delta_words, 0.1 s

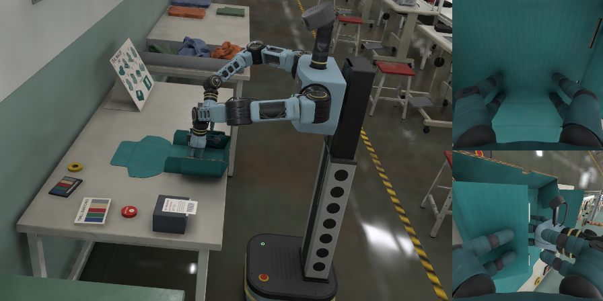R -6 900 1798, -3 72 -70, -3 -70 -72, 34, tips 19 -25 110, 19 25 109, -19 26 110, -19 -25 109. L -44 1009 1715, -5 100 0, -5 0 -100, 75, tips 18 46 131, 19 -46 131, -19 -46 131, -19 46 131. Base. Camera 1807, 4 48 87, 100 -8 0

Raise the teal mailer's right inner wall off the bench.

R left 2 down 16 near 8 tipaway 2 open 2t500498502i500502502m500501502r500498502 L down 16 tipleft 1 open 14t499502501i500488499m500500500r500500500 B500500500
